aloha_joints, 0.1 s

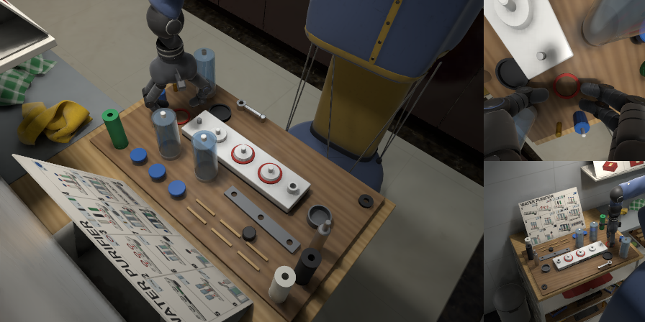R joints 122 48 -129 126 -67 9 -162, 614 -288 49, -1 1 -100, 81 -58 -1, 51, tips 0 -37 161, 15 36 163, -15 36 162. Torso joints 574. Camera 1069 230 760, -48 -32 -82, -60 80 4
[2.128, 0.841, -2.246, 2.197, -1.168, 0.160, -2.830, 0.33, 0.000, -0.037, 0.161, 0.015, 0.036, 0.163, -0.015, 0.036, 0.162, 0.574]

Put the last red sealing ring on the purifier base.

[2.108, 0.842, -2.255, 2.198, -1.157, 0.126, -2.831, 0.33, 0.000, -0.037, 0.161, 0.015, 0.035, 0.163, -0.015, 0.035, 0.163, 0.574]
